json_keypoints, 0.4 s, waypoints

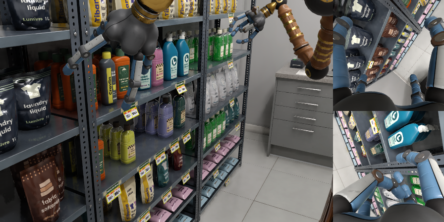R 590 -500 1389, 68 38 -62, 56 -82 11, 0, tips 0 34 122, 38 0 179, 0 32 179, -38 0 179. L 523 649 1411, 65 -11 -76, -32 -94 -14, 195, tips 0 110 179, 110 0 179, 0 -110 179, -110 0 179. Camera -7 1270 1581, 48 -81 -33, -86 -51 0
{"right": {"points": [507.4, -545.8, 1463.9, 584.0, -492.1, 1388.0, 595.1, -508.6, 1390.2], "thumb": [0.0, 33.8, 122.3], "index": [37.9, 0.0, 179.2], "middle": [0.0, 32.4, 179.0], "ring": [-37.9, 0.0, 179.2]}, "left": {"points": [445.3, 661.2, 1502.0, 489.0, 547.5, 1396.4, 557.0, 749.6, 1426.4], "thumb": [0.0, 109.8, 178.8], "index": [109.9, 0.0, 178.8], "middle": [0.0, -109.9, 178.8], "ring": [-109.9, 0.0, 178.8]}}

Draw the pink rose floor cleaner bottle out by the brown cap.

{"right": {"points": [511.0, -532.9, 1463.9, 588.5, -479.8, 1388.5, 599.8, -496.1, 1391.3], "thumb": [0.0, 34.2, 121.9], "index": [38.1, 0.0, 179.2], "middle": [0.0, 32.6, 178.4], "ring": [-38.1, 0.0, 179.2]}, "left": {"points": [450.9, 647.8, 1493.1, 494.7, 540.1, 1388.3, 562.8, 726.8, 1417.6], "thumb": [0.0, 98.8, 178.9], "index": [98.7, 0.0, 178.9], "middle": [0.0, -98.7, 178.9], "ring": [-98.7, 0.0, 178.9]}}
